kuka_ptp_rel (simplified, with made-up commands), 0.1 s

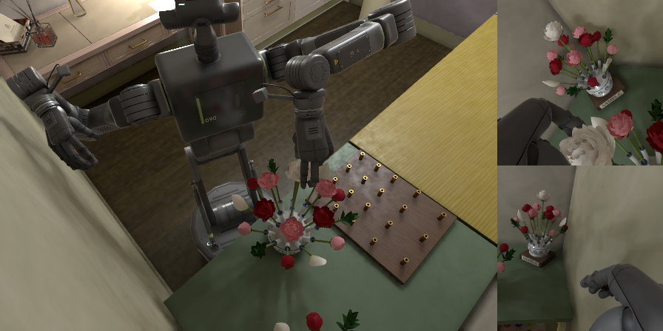R joints 137 141 -60 136 -49 102 -156, 94 -376 419, 26 44 -86, 96 -10 25, 96, tips 15 -12 123, 21 106 124, 4 106 125, -13 107 122, -28 104 102. L joints 136 41 -101 117 96 -75 65, 389 98 459, -1 0 -100, -98 22 1, 67, tips 16 -9 125, 23 -92 128, 6 -89 126, -10 -43 56, -22 -42 51. Torso joints 384. Base. Camera 734 -155 1092, -53 18 -83, 37 93 -3

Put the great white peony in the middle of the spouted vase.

L: PTP_REL {A1 0.12, A2 0.05, A3 -0.07, A4 0.90, A5 -0.78, A6 0.19, A7 0.90}
L: GRIP(51.6)
